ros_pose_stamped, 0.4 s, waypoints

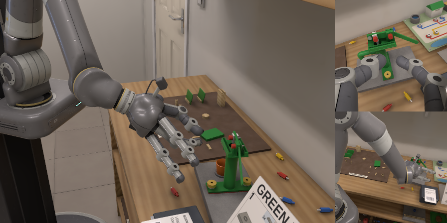R 616 -71 226, 84 28 -47, 23 -96 -17, 17, tips 0 -21 175, 30 122 159, 0 19 178, -30 125 157. Camera 818 -793 675, -31 83 -46, 94 35 0
pose: {position: {x: 0.6162, y: -0.0715, z: 0.2256}, orientation: {x: -0.856, y: -0.054, z: -0.496, w: 0.133}}
gripper: {position: 0.0165}
thumb: {thumb_x: 0.0000, thumb_y: -0.0208, thumb_z: 0.1754}
index: {index_x: 0.0303, index_y: 0.1222, index_z: 0.1593}
middle: {middle_x: 0.0000, middle_y: 0.0190, middle_z: 0.1778}
ring: {ring_x: -0.0303, ring_y: 0.1245, ring_z: 0.1570}

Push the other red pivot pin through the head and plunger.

pose: {position: {x: 0.6270, y: -0.1047, z: 0.2514}, orientation: {x: -0.900, y: 0.038, z: -0.415, w: 0.129}}
gripper: {position: 0.0167}
thumb: {thumb_x: 0.0000, thumb_y: -0.0212, thumb_z: 0.1755}
index: {index_x: 0.0303, index_y: 0.1258, index_z: 0.1557}
middle: {middle_x: 0.0000, middle_y: 0.0197, middle_z: 0.1779}
ring: {ring_x: -0.0303, ring_y: 0.1244, ring_z: 0.1571}
